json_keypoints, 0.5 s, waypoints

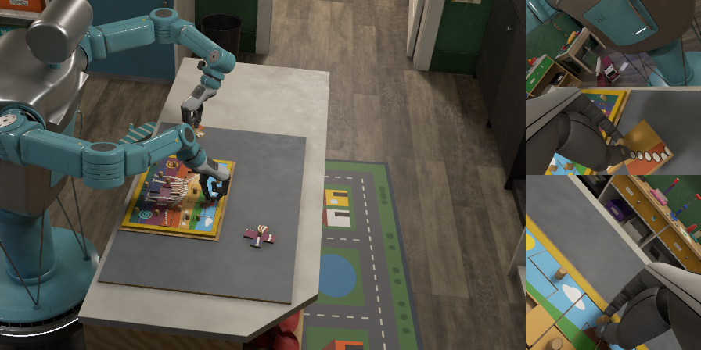R 629 -108 42, -5 -2 -100, 99 12 -5, 4, tips 15 32 124, 16 58 126, 7 44 68. L 519 174 79, 0 0 -100, 58 82 0, 1, tips 15 -35 125, 16 -57 126, 7 -44 68. Base. Camera 842 -1584 1271, -4 79 -61, 99 10 6
{"right": {"points": [635.2, -105.9, 162.0, 616.8, -109.5, 42.9, 641.1, -106.6, 41.6], "thumb": [15.2, 31.5, 124.5], "index": [15.9, 58.2, 125.7], "middle": [6.6, 43.8, 68.4]}, "left": {"points": [518.3, 173.5, 199.3, 524.6, 182.5, 79.3, 512.5, 165.4, 79.3], "thumb": [15.1, -34.8, 124.5], "index": [16.2, -57.2, 125.6], "middle": [6.7, -44.1, 68.1]}, "base": [0.0, 0.0, 0.000]}

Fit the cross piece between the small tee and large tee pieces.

{"right": {"points": [676.7, -142.1, 192.2, 656.6, -147.8, 72.8, 688.8, -139.9, 71.6], "thumb": [15.2, 27.6, 124.5], "index": [14.9, 66.5, 125.7], "middle": [6.6, 43.8, 70.4]}, "left": {"points": [535.0, 105.1, 199.3, 533.5, 115.1, 79.3, 537.5, 95.5, 79.3], "thumb": [15.9, -39.3, 123.4], "index": [16.8, -51.6, 123.9], "middle": [6.6, -44.0, 67.6]}, "base": [0.3, -0.3, 0.000]}
